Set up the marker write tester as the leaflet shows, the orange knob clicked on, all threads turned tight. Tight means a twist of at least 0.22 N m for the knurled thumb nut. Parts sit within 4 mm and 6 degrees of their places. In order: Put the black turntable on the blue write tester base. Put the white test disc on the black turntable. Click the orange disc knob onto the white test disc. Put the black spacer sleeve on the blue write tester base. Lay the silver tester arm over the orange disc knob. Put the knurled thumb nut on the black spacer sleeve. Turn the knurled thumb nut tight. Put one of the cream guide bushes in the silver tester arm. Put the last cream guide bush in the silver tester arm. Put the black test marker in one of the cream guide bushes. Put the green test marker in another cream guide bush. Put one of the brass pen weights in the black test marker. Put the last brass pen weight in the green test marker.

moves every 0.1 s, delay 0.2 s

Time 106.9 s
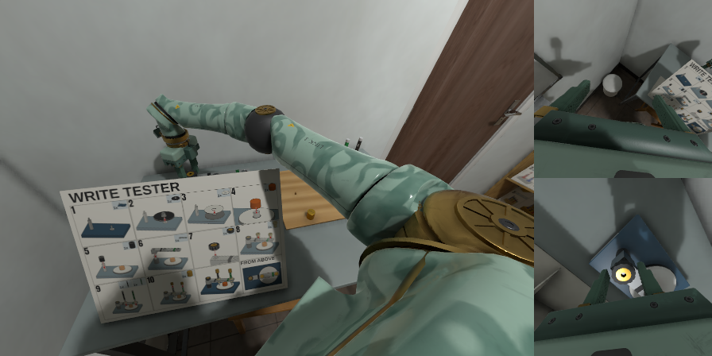C541 R437598368501600501529499596049e501539335 L383523213460573556578495562110e425516121 E457541

R501499500500446500500
R500499500500446500500
R500499500500445499500
R500500499500445499500
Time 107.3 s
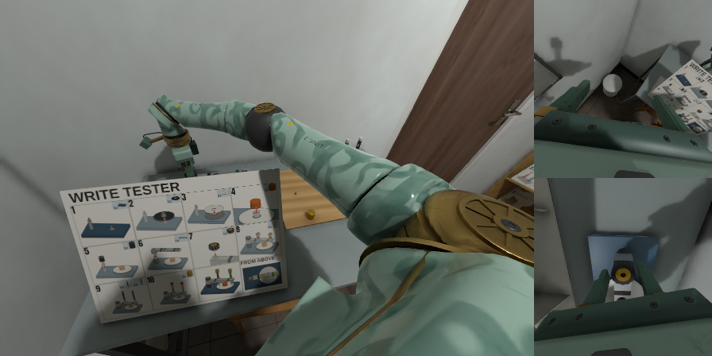C541 R437598368501600500445500584049e501538335 L383523213460573556578495562110e425516121 E457541

R501500499500457500500
R501500500500479500500
R501499500500494500500
hold
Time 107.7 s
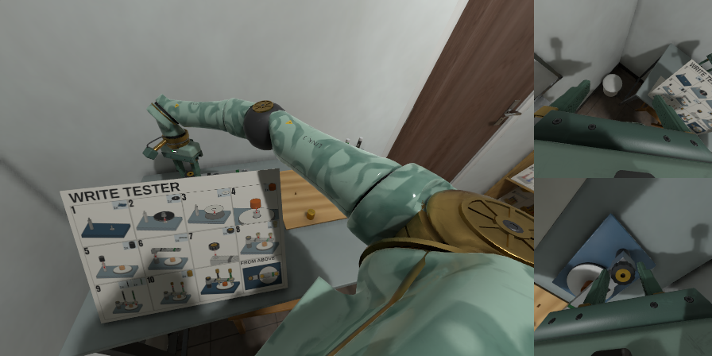C541 R437598368501600501405501531049e501537335 L383523213460573556578495562110e425516121 E457541

hold
R500499500500501500485
hold
hold
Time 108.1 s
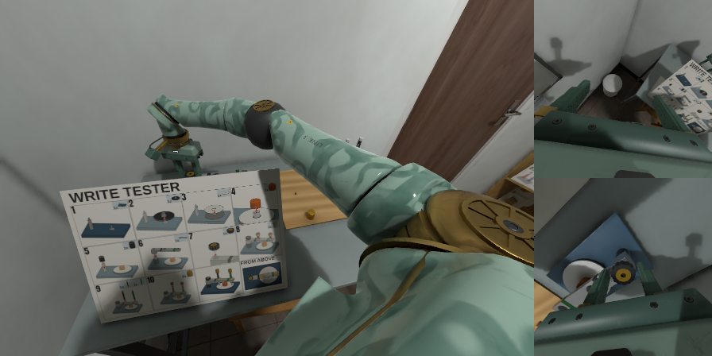C541 R437598368501600501402501520049e501536335 L383523213460573556578495562110e425516121 E457541

hold
R501500500500512500496
R501500500500533500500
R501500500500548500500
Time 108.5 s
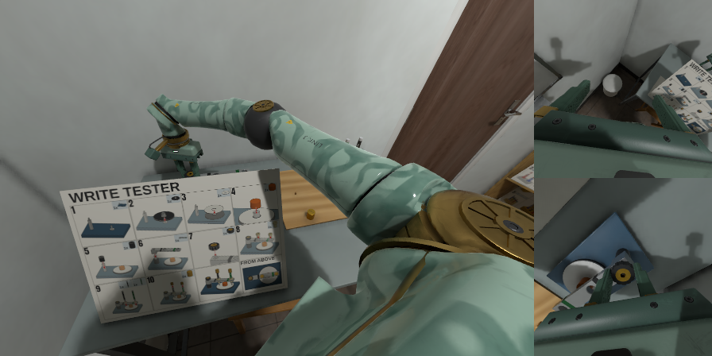C541 R437598368501600501402501522037e501537335 L383523213460573556578495562110e425516121 E457541

R501500500500554500500
R501500500500554501500e501505502
R501500500500554501500
R501500500501554500500
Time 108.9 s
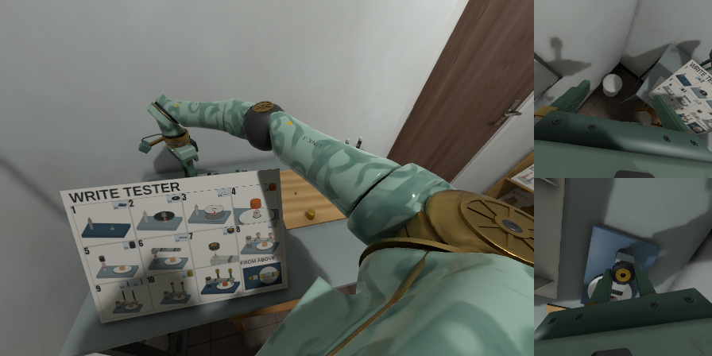C541 R437598368501600500438500579037e501537335 L383523213460573556578495562110e425516121 E457541

R501500500501555500500
R501500499501555500500
R501500499501554501500
R501500499500555501500
